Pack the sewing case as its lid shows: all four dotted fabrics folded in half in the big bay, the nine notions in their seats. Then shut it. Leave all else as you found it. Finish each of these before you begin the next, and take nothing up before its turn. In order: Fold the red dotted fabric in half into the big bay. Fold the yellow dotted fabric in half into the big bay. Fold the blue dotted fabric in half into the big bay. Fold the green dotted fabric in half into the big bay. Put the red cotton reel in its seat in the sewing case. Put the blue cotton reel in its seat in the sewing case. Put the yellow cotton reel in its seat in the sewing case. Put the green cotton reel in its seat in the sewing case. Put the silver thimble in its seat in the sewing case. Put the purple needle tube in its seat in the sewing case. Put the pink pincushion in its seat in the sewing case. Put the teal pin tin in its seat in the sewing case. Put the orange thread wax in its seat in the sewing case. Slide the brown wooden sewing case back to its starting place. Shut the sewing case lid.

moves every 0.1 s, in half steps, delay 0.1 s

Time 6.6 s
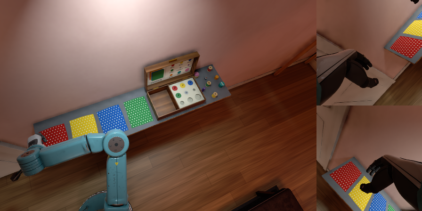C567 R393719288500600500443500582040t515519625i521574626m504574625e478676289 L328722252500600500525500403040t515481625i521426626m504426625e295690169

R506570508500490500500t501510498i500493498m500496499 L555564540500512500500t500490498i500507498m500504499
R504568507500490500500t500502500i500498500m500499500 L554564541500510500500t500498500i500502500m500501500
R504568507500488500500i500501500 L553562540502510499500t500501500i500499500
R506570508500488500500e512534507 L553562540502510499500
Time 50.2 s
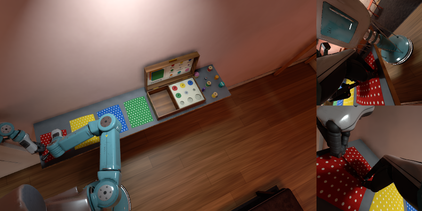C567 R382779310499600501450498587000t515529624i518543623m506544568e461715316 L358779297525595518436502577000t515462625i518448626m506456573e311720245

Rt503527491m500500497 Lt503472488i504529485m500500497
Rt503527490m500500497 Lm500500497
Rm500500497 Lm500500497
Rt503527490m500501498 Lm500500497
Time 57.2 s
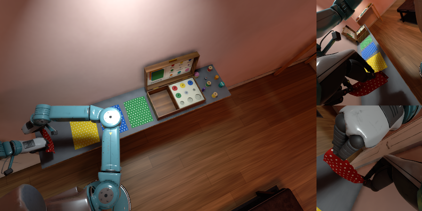C567 R369738313490597520410499457000t512532624i518542622m506545563e465697318 L383738290498600503416500445000t514462625i518449626m506455563e304682236

R500500500 Lt503481493i503520491
Lt502485495i502516494
hold
hold
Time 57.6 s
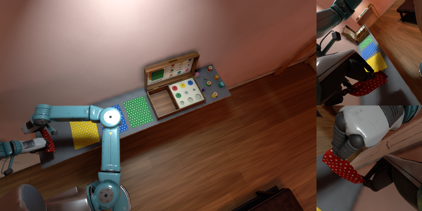C567 R369738313490597520409500458000t512532624i518542622m506545563e465697318 L383738290498600503416500445000t514461625i516448626m506455563e304682236

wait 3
Rt505524492i503482490 Lt503486495i503515494
Rt505520494i503485492 Lt502488496i502514495
Rt504518494i502487493 Lt502489497i501512496
Rt504517495i502489494 Lt502487496i501513495
Rt504516496i502490495 Lt502490497i502510496
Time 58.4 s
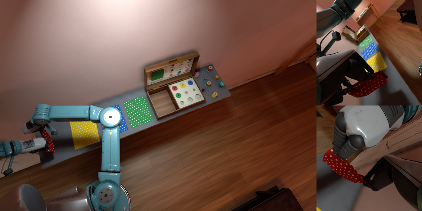C567 R369738313490597520409500458000t512532624i518542623m506545563e465697317 L383738290498600503416500445000t514462625i517449626m506455563e304682236

Rt504514496i501491495 Lm500500501
hold
Ri501491496 Li501509497m500500502
Rt504512497 Lt502490497 B500498500
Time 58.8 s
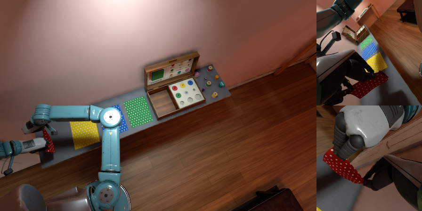C567 R369738313490597520409500458000t512533624i520543623m506545563e465697317 L383738290498600503416500445000t514463625i517449625m506455564e304682236

Ri500492496 B500494500
L503500501 B500488500
Lm500501501 B500481500
B500474500
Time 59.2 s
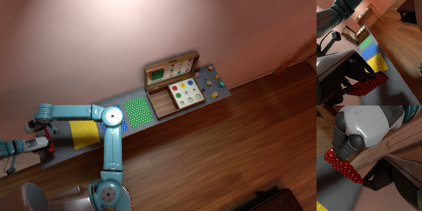C567 R372738315490597520409500458000t512532624i518542622m506545563e468697319 L386738292499600503416501445000t514463625i517449625m506455565e306682237

B500468500
B500463500
B500458499
B500453499
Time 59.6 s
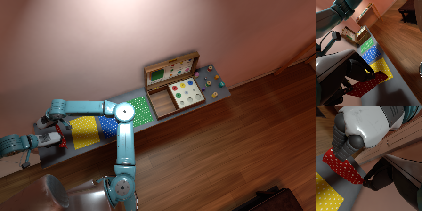C567 R388738322490597520409500458000t512532624i518542622m506545563e484697326 L402738299499600503416500446000t514463625i517449625m506456565e323682245

B500448500
Ri501493497 B500444500
B500440500
B500437500
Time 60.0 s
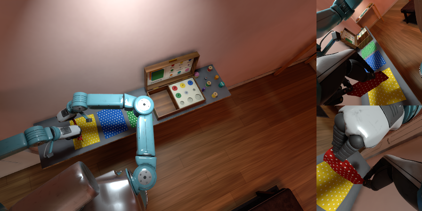C567 R410738333490597520409500458000t513532624i520542622m506545563e507697337 L424738309499600503416500446000t514463625i517449625m506456565e345682256

B500434499
B500432499
B501430500
B501429500
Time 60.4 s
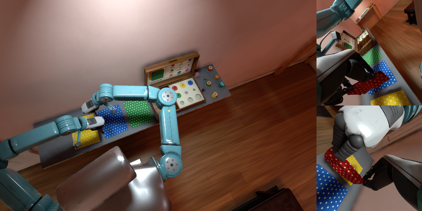C567 R438738346490597520409500458000t513532624i521542622m506545563e534697349 L452738322498600503416500446000t514463625i517449625m506456565e372682269

B500428499
B500428499
B500429500
B500430500
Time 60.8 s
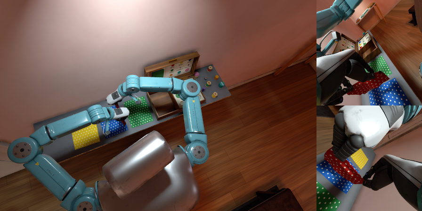C567 R467738359490597520409499458000t513532624i521542622m506545563e563697363 L481738336498600503416500446000t514463625i517449625m506456565e401682282

B500431500
B500433500
B500436499
B501440499
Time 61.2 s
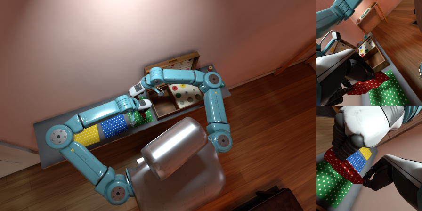C567 R491738370490597520409499458000t513532624i521542622m506545563e584697372 L505738347498600503416500446000t514463625i517449625m506456565e422682292

B501443500
B500447500
B500452500
B500457500
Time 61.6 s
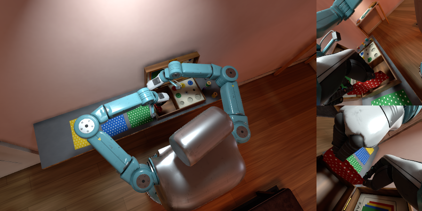C567 R516738382490597520409499458000t513532624i521542622m506545563e612697385 L530738358498600503416500446000t514463625i517449625m506456565e450682305

L497500499 B500462500
B500468499
B500473499
B500479500
